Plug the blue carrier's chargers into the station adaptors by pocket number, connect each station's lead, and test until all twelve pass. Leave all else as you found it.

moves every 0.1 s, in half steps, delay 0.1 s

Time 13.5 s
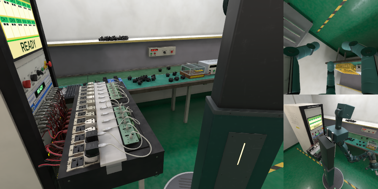C524 R705548465546584528446502584060t500462653i533519653m467519653e634552443

B551503547
B546502541
B540502537
R500498496 B534502532
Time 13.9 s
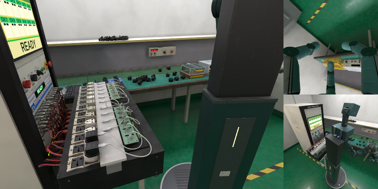C524 R696548500542584534435502576060t500462653i533519653m467519653e628552468

B528502525
B522501517
R502498496 B514501510
B507501505
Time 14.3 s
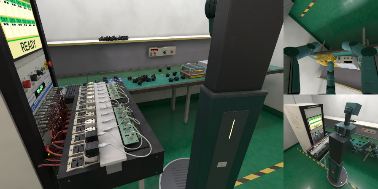C524 R690548516540584536431502572060t500462653i533519653m467519653e624552480

hold
hold
R500500496
hold
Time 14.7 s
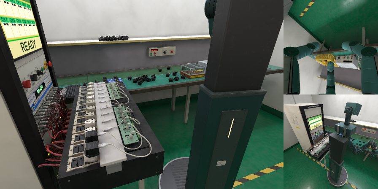C524 R690548515540584536431502572060t500462653i533519653m467519653e625552481

hold
hold
hold
hold
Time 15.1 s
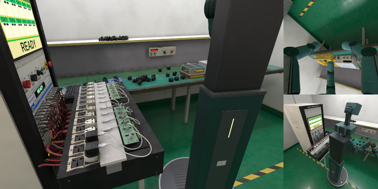C524 R690548516540584536431502572060t500462653i533519653m467519653e624552481

B501500500
B505500503
B512500507
B520500511
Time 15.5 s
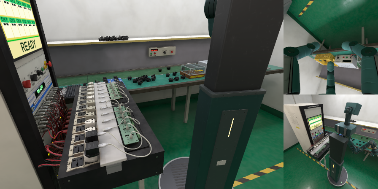C524 R688548519539584538429501571060t500462653i533519653m467519653e623552483

B528500513
B535500517
B542500522
B549501528
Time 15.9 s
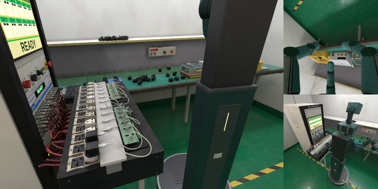C524 R680548539537584540425502566060t500462653i533519653m467519653e617552499

R498500504 B555501533
B560501536
B565501539
B568502543
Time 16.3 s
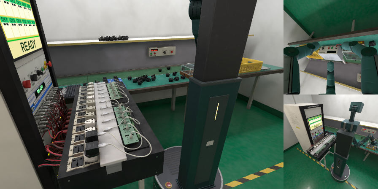C524 R663548574532584543418502557060t500462653i533519653m467519653e605552527

B570502547
B572502548
B573503548
B572503549
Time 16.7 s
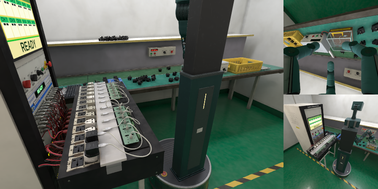C524 R636548613526584547411502545060t500462653i533519653m467519653e586552558

B571503547
B569503545
B567502544
B563502541
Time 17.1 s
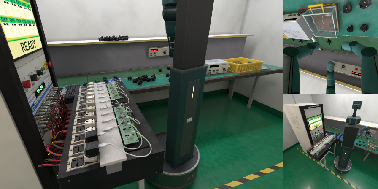C524 R606548646519584550406502533060t500462653i533519653m467519653e563552585

B558502539
B552502536
B546502531
B540501526
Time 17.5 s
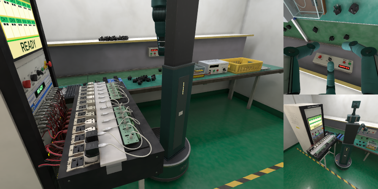C524 R578548670514584552403502522060t500462653i533519653m467519653e543552604

B533501520
B526501516
R505500497 B518500512
B509500506
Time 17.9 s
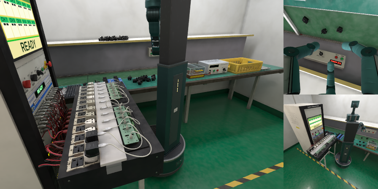C524 R564548680511584553402502518060t500462653i533519653m467519653e532552613

R504498495
hold
hold
hold
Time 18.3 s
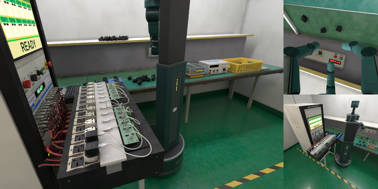C524 R564548680511584553402502517060t500462653i533519653m467519653e532552613

hold
hold
hold
hold
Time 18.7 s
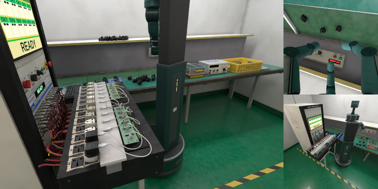C524 R564548680511584553401502517060t500462653i533519653m467519653e532552613

hold
R500510500e500510500
R498524501e500524500
R498534501e500534500
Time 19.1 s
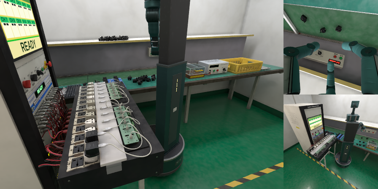C524 R564551680511584553401502517060t500462653i533519653m467519653e531554613

R500528500e501528502
hold
hold
hold
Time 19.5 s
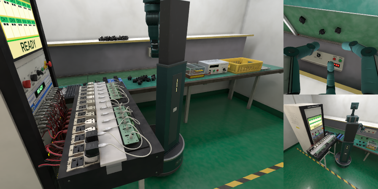C524 R564554680511584553401502517060t500462653i533519653m467519653e532558613

hold
hold
R486506504505500504500
R468510509511500510500
R440518514517500520500
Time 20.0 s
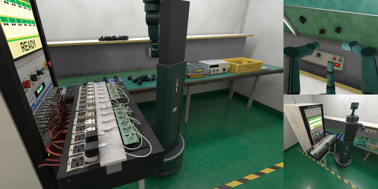C524 R562555681509583555402499517060t500462653i533519653m467519653e530559612

R416526518523502528500
R396534519526504538500
R384538519526506545500
R378540514522510550500
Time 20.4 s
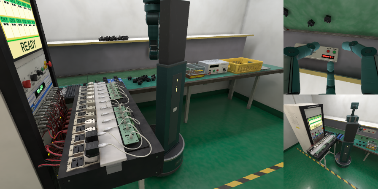C524 R543560685493573568405474517060t500462653i533519653m467519653e525564604

R379542508517514553500
R377544500511516557500
R378544495504520559500
R378546488497526562500
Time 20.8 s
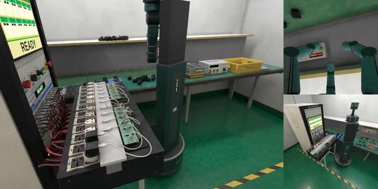C524 R516569687475558578424438522060t500462653i533519653m467519653e519568595

R379550482489530561500
R381550474482532561500
R384550470475536561500
R384548463467540559500
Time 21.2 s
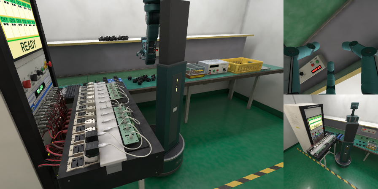C524 R491579682470552580465416542060t500462653i533519653m467519653e515569589

R385542457463542557500
R385532450458544550500
R386526444454544546500
R389526438449542539500
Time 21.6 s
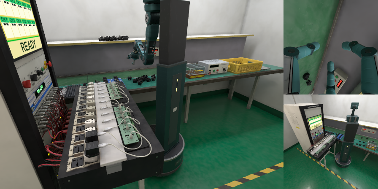C524 R466588673473563573515427567060t500462653i533519653m467519653e509569589

R393530433444540531500
R398534430440536522500
R404540431437534512500
R413544430433532500500
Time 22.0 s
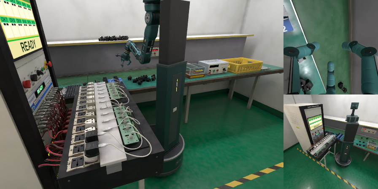C524 R445596657478583550548464580060t500462653i533519653m467519653e501565594

R422546434431530489500
R436544444436524482500
R449538454446518478500
R466526469459512481500
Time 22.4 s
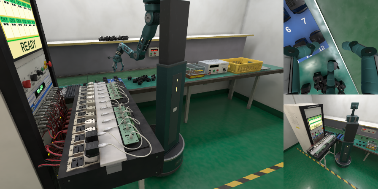C524 R430606643494599510563496577060t500462653i533519653m467519653e487556604

R480514480474508488500
R492506491488504496500
hold
R501498502500500500500
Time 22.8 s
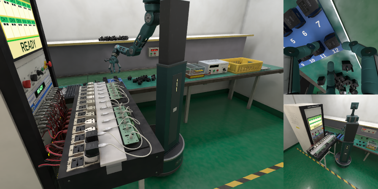C524 R426609638502600493567504574060t500462653i533519653m467519653e482551607

hold
hold
hold
hold
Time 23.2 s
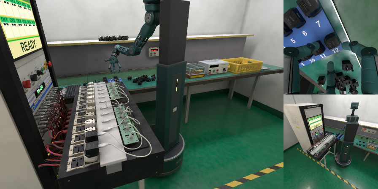C524 R426609639502600493567503574060t500462653i533519653m467519653e482551608

R500512500
R498524501
R498536501
R498544504501498502500
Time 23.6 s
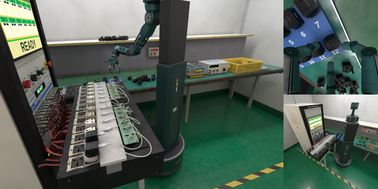C524 R426613639502600493567503574060t500462653i533519653m467519653e482550608

R499544503
R498536501
R500526500
R500518500
